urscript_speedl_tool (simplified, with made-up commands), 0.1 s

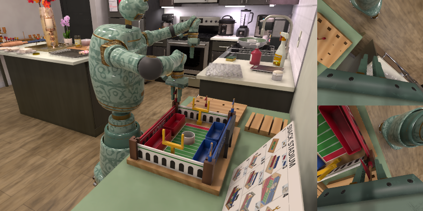R 90 439 1060, -1 100 0, -78 0 62, 27. L 221 299 1471, -1 100 -1, -4 0 100, 15. Base. Camera 566, 0 41 91, 100 0 0

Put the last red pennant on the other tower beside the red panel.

right: speedl(in_tool([-0.003, 0.002, -0.107, 0.00, 0.00, 0.00]), a=5)
right: rq_move(192)
left: speedl(in_tool([0.000, 0.000, 0.000, 0.00, 0.00, 0.00]), a=5)
left: rq_move(219)
set_base([0.000, 0.000, 0.00])
